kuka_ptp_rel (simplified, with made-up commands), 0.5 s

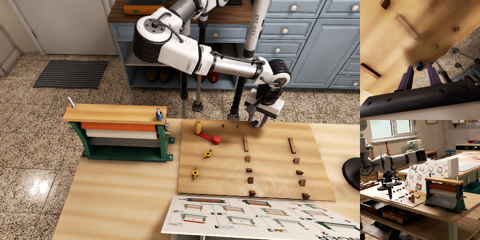R joints 14 94 -109 129 80 -73 128, 478 269 39, 1 0 -100, -20 -98 0, 34. Torso joints 661. Base. Camera 1031 214 707, -55 -25 -80, -38 92 -2

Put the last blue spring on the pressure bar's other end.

PTP_REL {A1 -0.30, A2 -0.72, A3 -1.47, A4 -0.65, A5 -1.27, A6 0.80, A7 0.02}
GRIP(9.8)
SET_torso({t1 2.5})
